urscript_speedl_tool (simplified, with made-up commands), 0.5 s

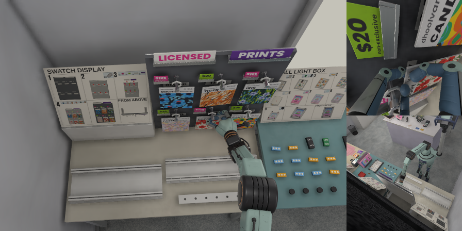R 215 1238 581, -21 39 90, -35 83 -44, 19, tips 0 12 131, 17 10 107, -16 11 106. Base. Camera 1425, 0 91 41, 100 0 0

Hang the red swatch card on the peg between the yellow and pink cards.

speedl(in_tool([0.004, 0.006, 0.011, 0.00, 0.00, 0.00]), a=5)
rq_move(218)
set_thumb([0.000, 0.003, -0.001])
set_index([0.000, 0.000, 0.000])
set_middle([0.000, 0.000, 0.000])
set_base([0.000, 0.000, 0.000])
